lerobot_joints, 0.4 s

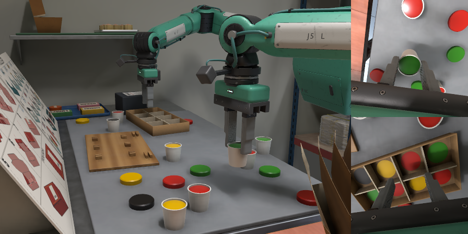R joints 106 39 -115 89 -77 76 -142, 648 -236 89, 0 0 -100, 14 -99 0, 56. L joints 99 66 -97 110 94 -90 61, 532 368 119, 0 0 -100, 30 -95 0, 39. Torso joints 519. Base. Camera 770 993 332, -17 -96 -23, -98 18 0
{"right_j1.pos": 106.4, "right_j2.pos": 38.5, "right_j3.pos": -114.7, "right_j4.pos": 89.5, "right_j5.pos": -76.8, "right_j6.pos": 76.3, "right_j7.pos": -141.6, "right_grip.pos": 51, "left_j1.pos": 99.1, "left_j2.pos": 66.2, "left_j3.pos": -96.6, "left_j4.pos": 110.2, "left_j5.pos": 93.7, "left_j6.pos": -90.1, "left_j7.pos": 61.3, "left_grip.pos": 36, "t1.pos": 519.2, "forward.pos": 0.0, "left.pos": 0.0, "turn_left.pos": 0.0}

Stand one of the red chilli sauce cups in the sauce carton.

{"right_j1.pos": 103.7, "right_j2.pos": 32.1, "right_j3.pos": -115.3, "right_j4.pos": 70.1, "right_j5.pos": -73.0, "right_j6.pos": 77.5, "right_j7.pos": -137.7, "right_grip.pos": 51, "left_j1.pos": 99.9, "left_j2.pos": 54.2, "left_j3.pos": -96.5, "left_j4.pos": 111.2, "left_j5.pos": 95.7, "left_j6.pos": -89.2, "left_j7.pos": 74.1, "left_grip.pos": 32, "t1.pos": 519.4, "forward.pos": 0.0, "left.pos": 0.0, "turn_left.pos": 0.0}
